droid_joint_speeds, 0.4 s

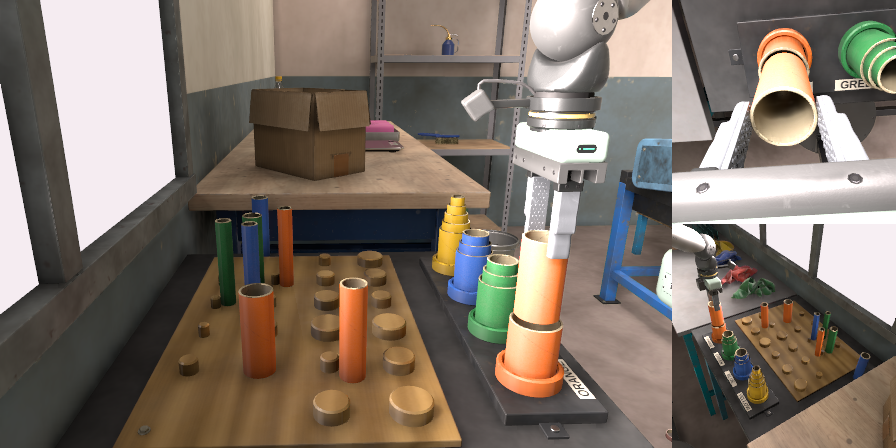R joints -26 18 -3 106 2 56 22, 471 189 186, -1 1 -100, 1 -100 -1, 49. Torso joints 468. Base. Camera 723 696 363, -4 -95 -30, -100 4 0

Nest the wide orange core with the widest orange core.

[0.00, 0.03, 0.00, 0.03, 0.00, -0.06, 0.00, 0.58, 0.000, 0.000, 0.000, 0.000]
